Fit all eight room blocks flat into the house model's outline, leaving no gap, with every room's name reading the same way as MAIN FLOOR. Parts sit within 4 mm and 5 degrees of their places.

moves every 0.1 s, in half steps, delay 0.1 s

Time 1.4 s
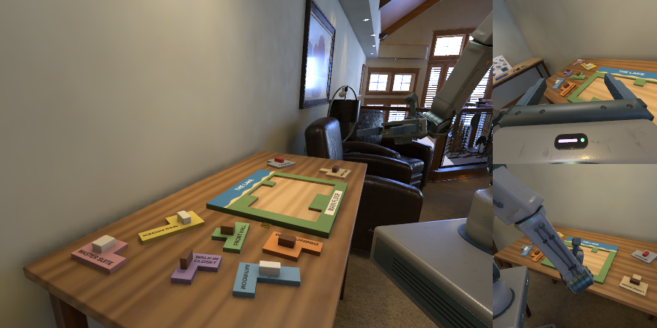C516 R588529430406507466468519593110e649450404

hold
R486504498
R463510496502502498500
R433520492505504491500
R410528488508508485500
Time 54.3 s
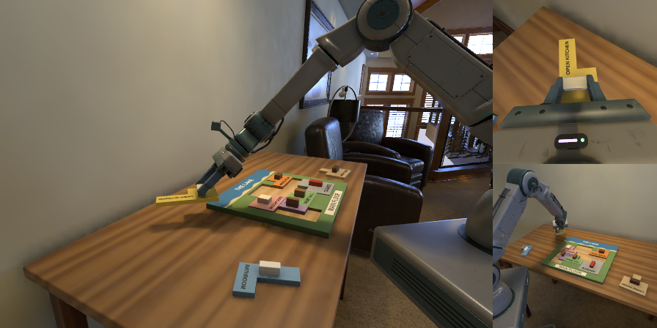C516 R468565410430569482476500597043e571466397

R538500532500540500500
R538500534500542498500
R538500534500542498500
R538498534500542500500
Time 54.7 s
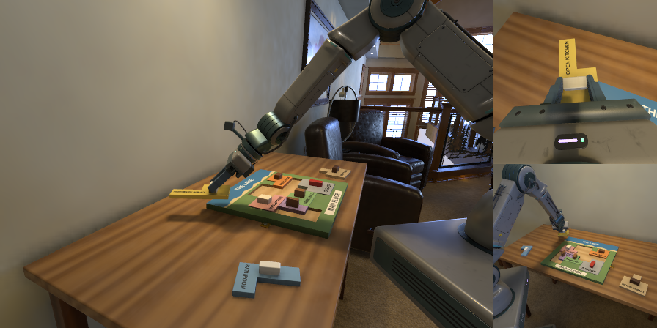C516 R475566417428570502504500600043e576462396

R540498535500542502500
R538498536502542500500
R538498536502542500500e474498414
R540496535502544500500e471504411
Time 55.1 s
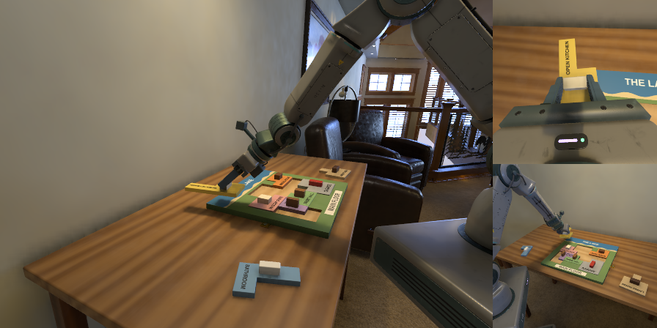C516 R483566424432570522532500595043e572458380

R542496535500544500500e471510411
R542498533500542500500e470516415
R542500533502542500500e471522421
R542498533502542500500e471526427
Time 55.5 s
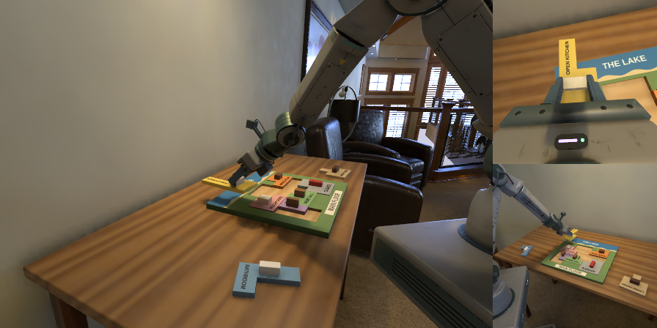C516 R491566430441570541557500582043e567459364

R542498533502542500500e474528435
R542498531500542500500e475528443
R544500531500542500500e478528452
R544498531502542500500e482524464
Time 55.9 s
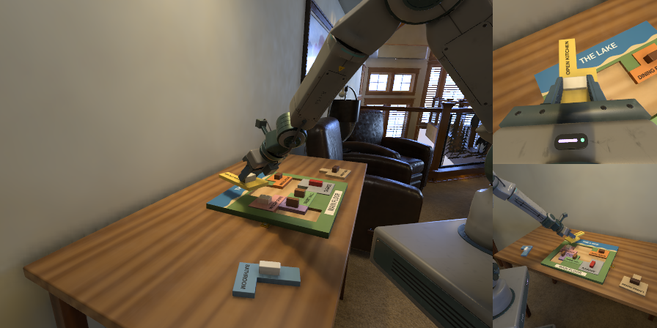C516 R500566437455570556578500562043e562464351

R544500531502542500500
R544498529500542500500
R546500529500542500500e490510499
R547500527500540500500e493506511
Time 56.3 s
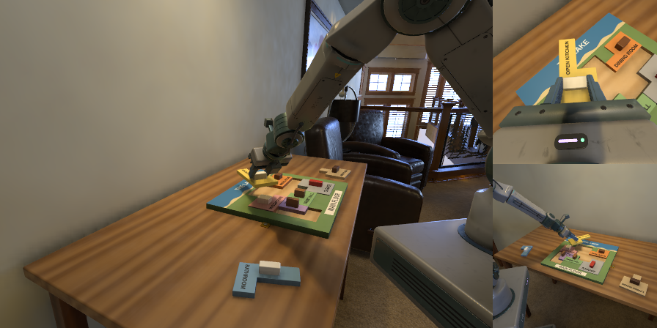C516 R508566443473570566593500537043e559468346

R545500527502540500500e496500521
R545500527502540500500e500496532
R545498527502542500500e501494540
R545498527500542500500e503492546
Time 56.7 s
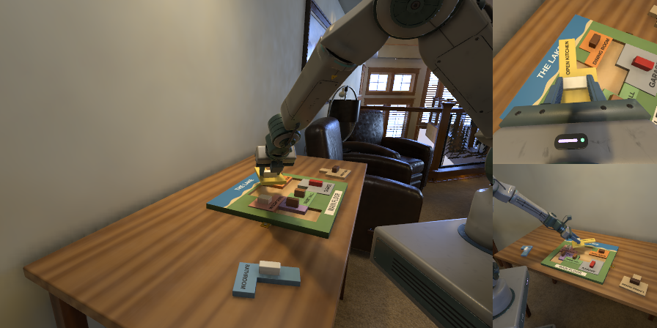C516 R517566449493569572600500510043e558469350

R545498525500542500500e504492552
R543500525500540500500e504494554
R543500523500538500500e501500546
R543500523500538500500e501504544
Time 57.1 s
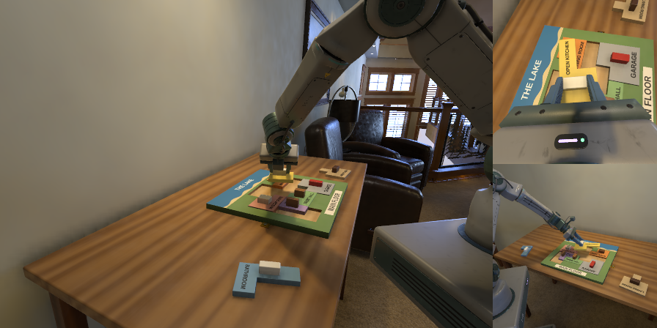C516 R526566454514569571598500481043e558467360

R545500523500532500500e501502542
R545506527500526500500e500504536
R539524524500514500500
R530542519
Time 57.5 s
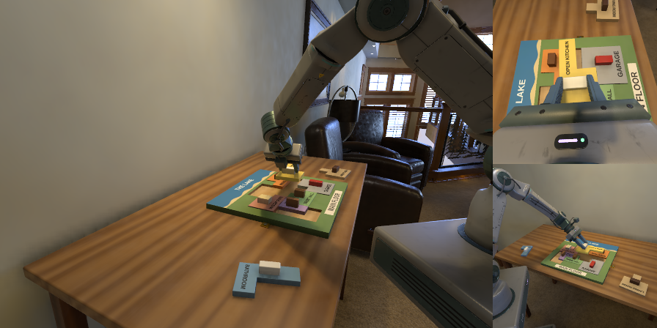C516 R535566459529570566591500459043e559468368

R517546510
R507536505
R502522500500500500500
R500510500
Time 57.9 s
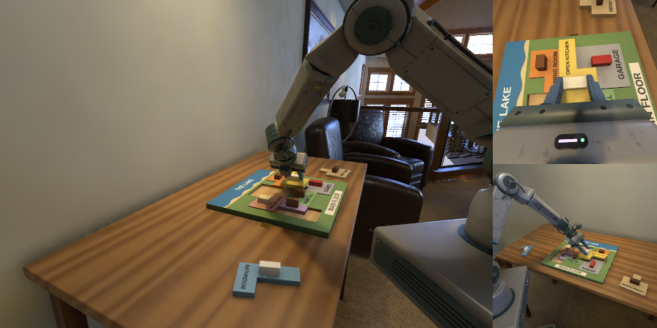C516 R539574462531569565590500457043e555472370

hold
hold
hold
R498502498502500502500
R496508496502500504500
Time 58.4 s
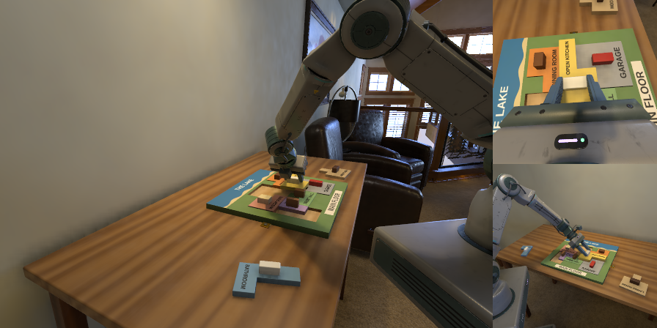C516 R539576462531570565590500457043e554473371

R496512496
R498514498
R500514500
R502514500e497506508
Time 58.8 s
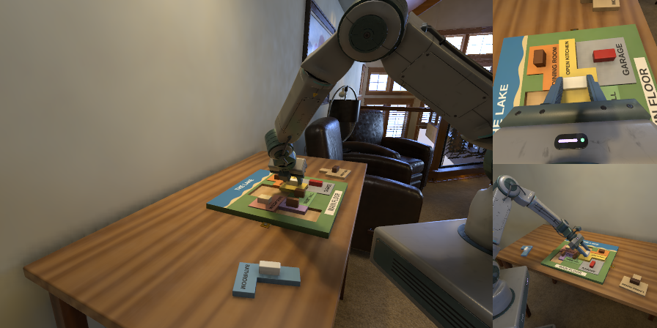C516 R539578461530569565590502457043e553475370

R502512500e499502512
R502508500e501498512
R500504500
hold
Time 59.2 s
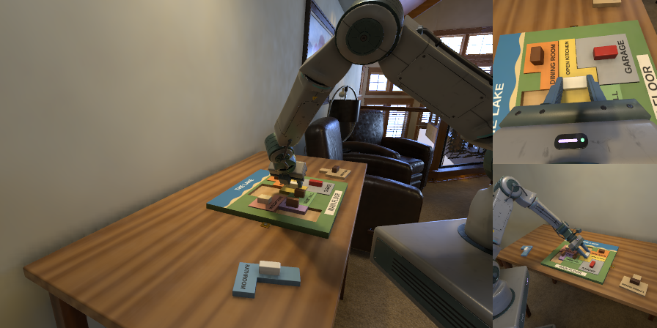C516 R539580461530569565590502457043e553476372

hold
R500500500
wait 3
R500500500500500500512
hold
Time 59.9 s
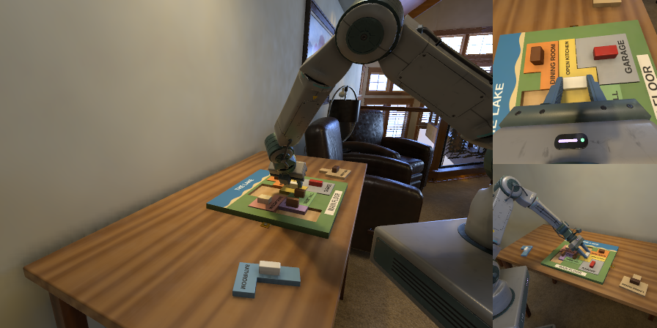C516 R539580461530569565590502457043e553475372

hold
hold
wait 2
R502474500
R504450504500500500484
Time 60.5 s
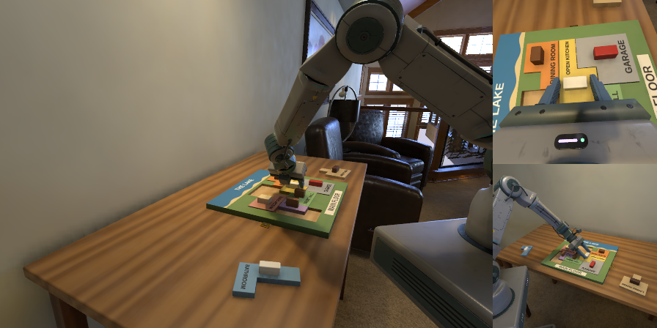C516 R539580461530569565590502457055e553475372

R514434512
R529440527
R552460550500502498500
R572482568500506498500
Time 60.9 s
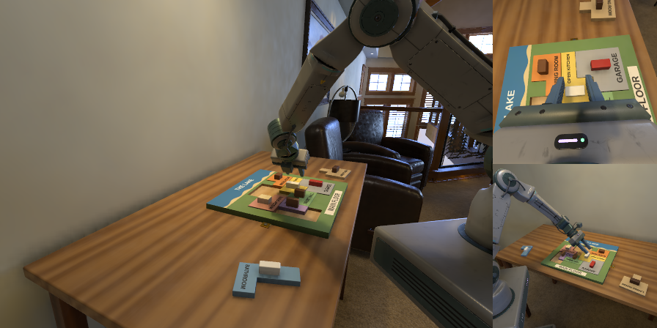C516 R541569464530569565590502457039e559468373

R584496579498508500500
R584500581498508500500
R586500582500506500500e513508555
R586504582500506498500e511514555
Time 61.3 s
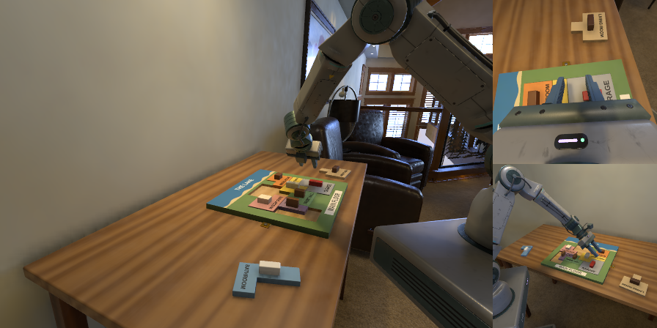C516 R557567479533570563588501452039e564466383

R586506580500506500500
R586508580500506500500
R582512577500506500500
R570514568500506498500
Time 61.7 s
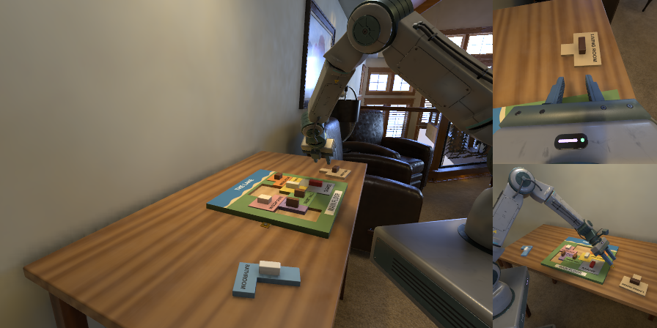C516 R574568495536570562586501449039e567469395

R557516554
R543514539500502500500
R523508521
R507502509
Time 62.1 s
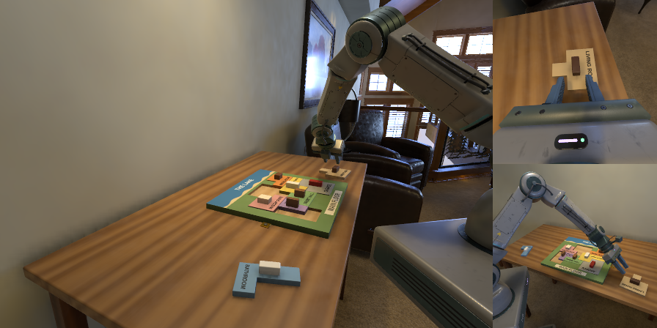C516 R586571507539570560584500446039e570473406

hold
R500500498
hold
R507508507
R515522522
